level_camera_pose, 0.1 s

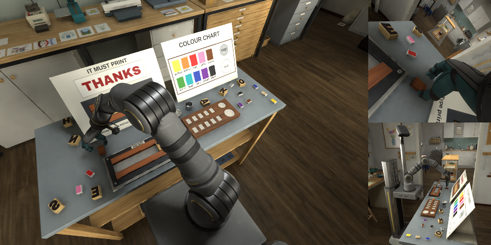R -357 621 337, 0 100 -1, -87 0 -50, 41, tips 13 12 104, 18 66 106, 3 66 105. Base. Camera 666, 0 80 60, 100 0 0
R411655334500600499413500450041t500500500i500500500m500500500 B500500500

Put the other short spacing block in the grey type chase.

R411656334500600500413500450040t500503500i500498500m500498500
